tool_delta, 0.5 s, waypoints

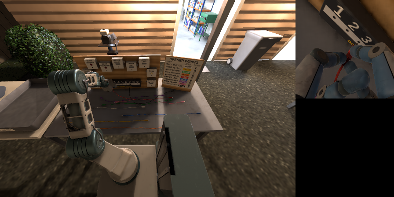R -331 610 695, -2 76 65, 100 0 3, 2, tips 0 -9 157, 26 0 160, 0 12 156, 24 0 99. Base. Head -90 48. Camera 727, 0 74 67, 100 0 0

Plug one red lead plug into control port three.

R504507520499495501498t500505497i498500500m500494498r500500500 B500500500 E501500
